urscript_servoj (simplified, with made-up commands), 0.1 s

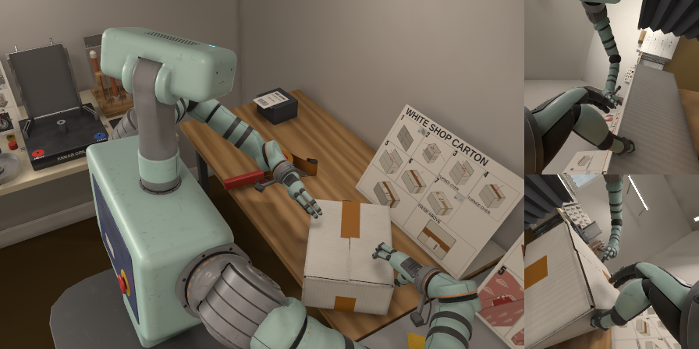R joints 44 51 -47 82 -63 67 63, 482 -126 121, 12 56 -82, -16 83 54, 61, tips 11 2 104, 18 75 105, 3 75 105. L joints 58 66 -84 98 -1 43 14, 438 115 123, 33 -65 -68, 25 76 -60, 63, tips 14 -1 105, 18 -76 106, 4 -77 106. Torso joints 273. Base. Camera -122 -609 997, 38 67 -64, 87 -49 0
right: servoj([0.7657, 0.8829, -0.8207, 1.4292, -1.0984, 1.1634, 1.1018])
right: rq_move(63)
right: set_thumb([0.011, 0.002, 0.104])
right: set_index([0.018, 0.075, 0.105])
right: set_middle([0.003, 0.075, 0.105])
left: servoj([1.0081, 1.1444, -1.4735, 1.7172, -0.0230, 0.7571, 0.2461])
left: rq_move(57)
left: set_thumb([0.014, -0.001, 0.105])
left: set_index([0.018, -0.076, 0.106])
left: set_middle([0.004, -0.077, 0.106])
set_torso([0.273])
set_base([0.000, 0.000, 0.0000])

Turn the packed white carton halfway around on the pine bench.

right: servoj([0.7286, 0.9352, -0.8424, 1.5349, -1.0949, 1.2205, 1.0780])
right: rq_move(66)
right: set_thumb([0.014, 0.003, 0.104])
right: set_index([0.018, 0.076, 0.105])
right: set_middle([0.003, 0.076, 0.105])
left: servoj([1.0136, 1.0819, -1.4322, 1.6030, -0.0027, 0.7418, 0.2415])
left: rq_move(58)
left: set_thumb([0.011, -0.002, 0.104])
left: set_index([0.018, -0.075, 0.106])
set_base([0.000, 0.000, -0.0004])
